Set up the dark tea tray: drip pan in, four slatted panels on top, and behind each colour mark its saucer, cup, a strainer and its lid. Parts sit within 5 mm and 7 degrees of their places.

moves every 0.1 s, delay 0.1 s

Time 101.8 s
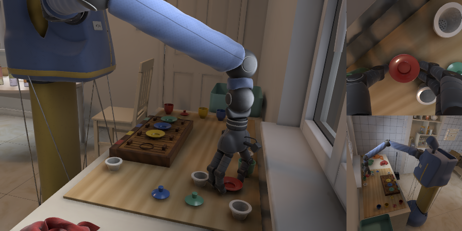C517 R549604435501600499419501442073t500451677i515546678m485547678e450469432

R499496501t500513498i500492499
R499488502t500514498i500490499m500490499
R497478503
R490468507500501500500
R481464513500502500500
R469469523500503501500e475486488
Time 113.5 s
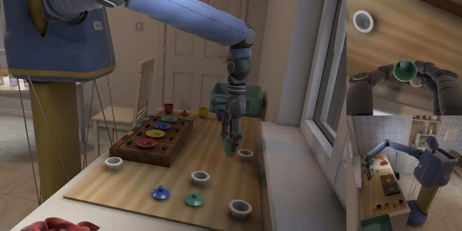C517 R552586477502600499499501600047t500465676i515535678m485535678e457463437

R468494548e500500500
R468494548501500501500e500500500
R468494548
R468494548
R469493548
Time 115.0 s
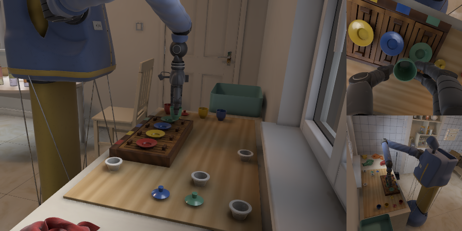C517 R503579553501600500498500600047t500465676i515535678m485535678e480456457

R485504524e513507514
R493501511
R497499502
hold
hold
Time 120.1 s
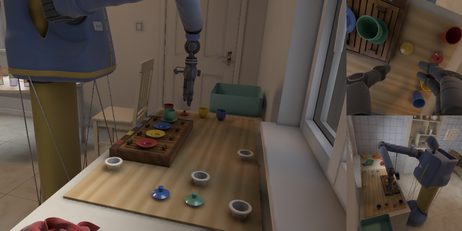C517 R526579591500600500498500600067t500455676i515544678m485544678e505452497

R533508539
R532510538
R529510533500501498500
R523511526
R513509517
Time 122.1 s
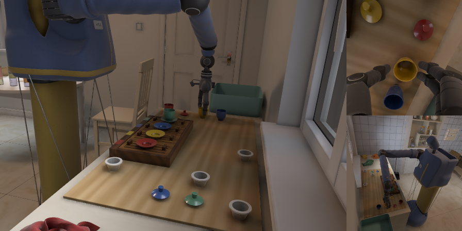C517 R545597612501600500498500600067t500455676i515544678m485544678e514465519

hold
hold
hold
R499498502
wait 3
Rt500505500i500495500m500495500
hold
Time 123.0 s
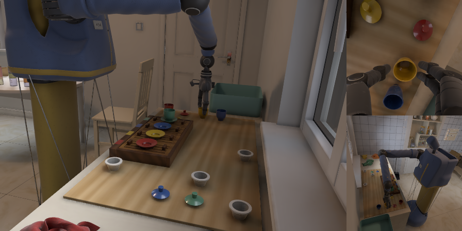C517 R545597613501600500498500600067t500455676i515544678m485544678e514465520

Rm500495500
Rt500505500i500495500m500495500
Ri500495500m500495500
Rt500504500m500495500
Rt500504500i500495500m500495500
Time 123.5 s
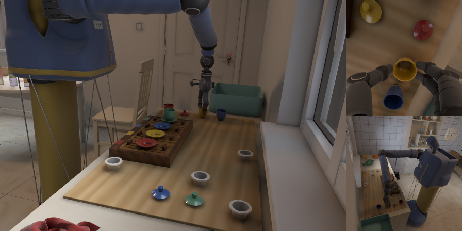C517 R545597613501600500498500600052t500462676i515537678m485536678e514465520

Rt500504500i500495500m500495500
Rt500499500m500501500
Rt500504499i500498499m500497499
Rt500509498i500495499m500494499
Rt500513497i500493498m500491498
R499494500i500492498
R498487498t500512497i500491498m500490498
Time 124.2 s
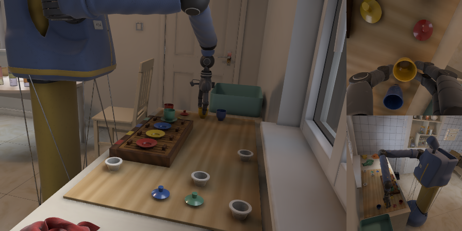C517 R545597613501600500498500600046t500465676i515534678m485533678e514465520

R493480490
R487476480
R482476470
R477477463e485484460
R474481458e482484457
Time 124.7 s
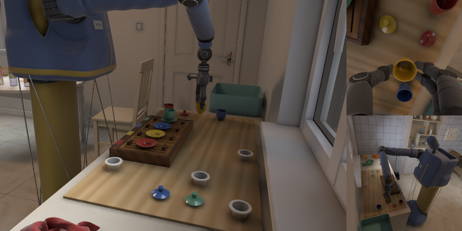C517 R538586600502600501498500600046t500465676i515534678m485533678e509457504

R474483457e480488456
R474485457e478490456
R474486457e476490456
R473486457e473492454
R473486457e471491455
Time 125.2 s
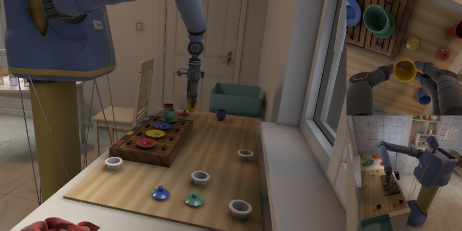C517 R524578576502600501498499600046t500465676i515534678m485533678e496450480

R473487456e468490455
R474487457e467493457
R473487457e464494457
R474485457e461493458
R473486456e458494459
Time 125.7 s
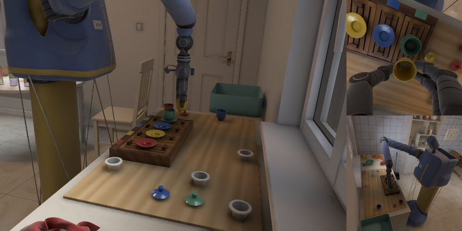C517 R509571552502600501498499600046t500465676i515534678m485533678e477445457

R473486456e455496459
R473487457e453498460
R474489457e451500462
R474493457e448504462
R473499456e447509465
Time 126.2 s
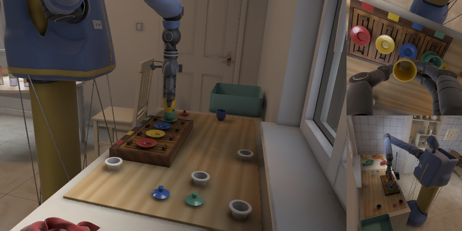C517 R495566527502600501498499600046t500465676i515534678m485533678e451444436

R475509460e452515470
R478521466e460521475
R484529476e474524483
R492531487e489521491
R497524496e498515497
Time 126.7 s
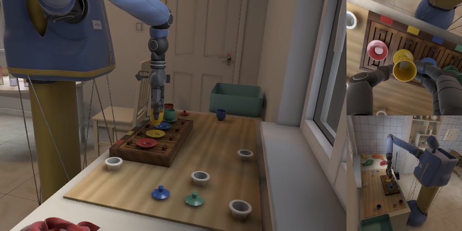C517 R486576511501600501498499600046t500465676i515534678m485533678e434452425

R499510501
R498500501
R498498501
hold
hold
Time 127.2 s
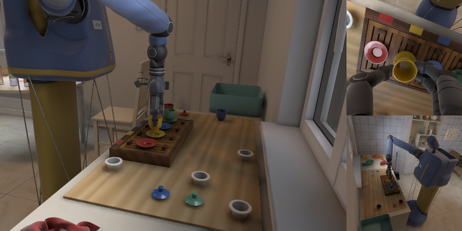C517 R485581511501600500498500600045t500465676i515534678m485532678e434455425

hold
hold
R500505502500501500500
R500511503
R500512503
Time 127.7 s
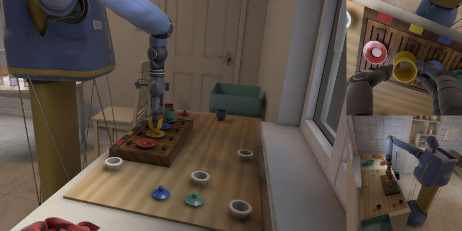C517 R486584511501600500499500600045t500465676i515534678m485532678e436457425

R500508502
R499504502
hold
R499498501
hold
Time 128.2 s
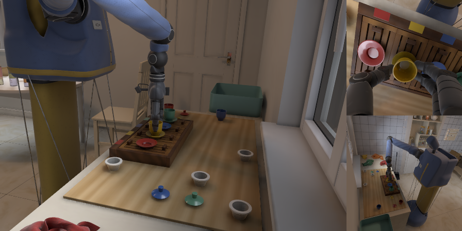C517 R486587511501600500499500600045t500465676i515534678m485532678e437459426

Rt500508498i500493499m500494499
Rt500503500i500498500m500498500
Rt500499500i500501500m500501500
Rt500498500i500502500m500502500
Rt500497500i500503500m500503500
Rt500496500i500504500m500504500
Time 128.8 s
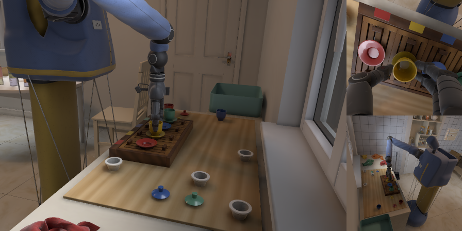C517 R486586511501600500499500600050t500463676i515536678m485534678e437458425

Rt500491500i500509500m500510500
Rt500493500i500507500
Rm500506500
Ri500502500
R499497501t500499500
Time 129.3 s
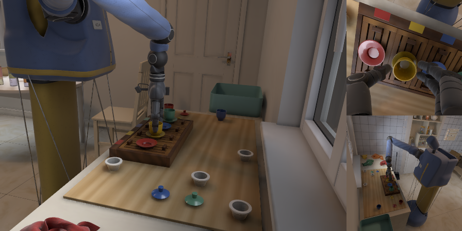C517 R486586511501600500499500600066t500455676i515544678m485544678e437458425

R499486501
R501474504e495486500
R511472516e511482507
R524476529e533483520
R533485539e547487528
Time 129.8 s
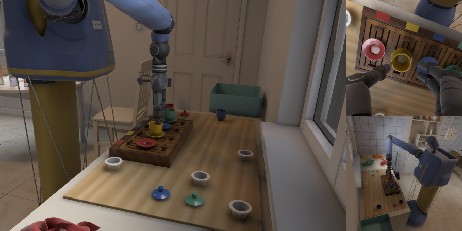C517 R489577515501600501499499600067t500454676i515544678m485544678e438453427

R537494543e550492532
R537499543e548497533
R535501543e546501535
R535502543e544501537
R536503544e541503537
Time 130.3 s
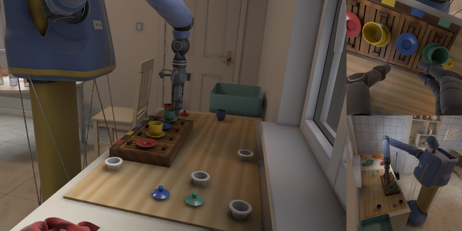C517 R511576540500600500499500600067t500454676i515544678m485544678e471448450

R536503544e538504537
R536504544e536505538
R536503543e534505540
R536503543
R536503543
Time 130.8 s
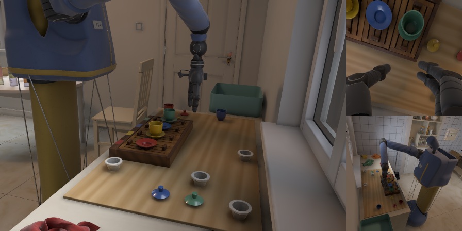C517 R531578563500600500499500600067t500454676i515544678m485544678e491450473

R536504544
R536503543e526506543
R535503543e524505544
R536503544e522507544
R536505544e521510546
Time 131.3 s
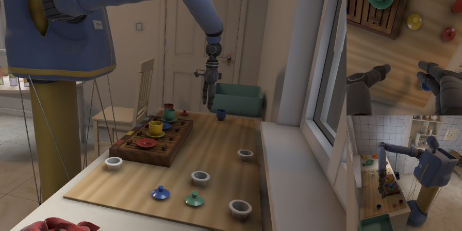C517 R551581586500600500499500600067t500454676i515544678m485544678e505453497

R536505543e519509547
R534506541
R529508535
R521509526
R511506514
